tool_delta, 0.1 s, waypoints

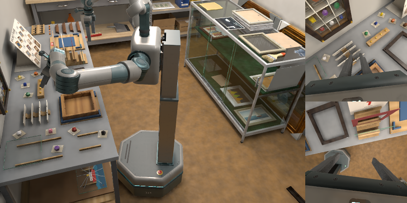R -443 936 1941, 0 100 0, 5 0 100, 128. L -641 985 1374, -52 85 11, 22 0 98, 26. Base. Camera 1190, 1 63 78, 100 -2 0

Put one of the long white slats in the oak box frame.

R500500500 L474489540480478539500 B500500500
